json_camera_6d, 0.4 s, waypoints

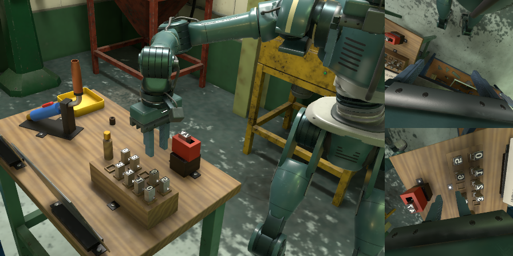R -82 44 854, -5 83 55, -70 36 -61, 31. L 314 -114 697, -6 84 54, 88 30 -37, 110. Base. Camera 630, 6 -84 -54
{"right": {"position": [-0.082, 0.044, 0.854], "rotation": [0.708, 0.418, -0.569, -0.704, 0.359, -0.613], "gripper": 0.031}, "left": {"position": [0.314, -0.114, 0.697], "rotation": [0.475, -0.451, 0.756, 0.878, 0.305, -0.370], "gripper": 0.110}, "base": [0.000, 0.000, 0.000]}

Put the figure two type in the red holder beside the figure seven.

{"right": {"position": [-0.134, 0.081, 0.809], "rotation": [0.708, 0.422, -0.566, -0.703, 0.353, -0.617], "gripper": 0.031}, "left": {"position": [0.314, -0.114, 0.697], "rotation": [0.475, -0.452, 0.755, 0.878, 0.305, -0.370], "gripper": 0.110}, "base": [0.000, 0.000, 0.000]}
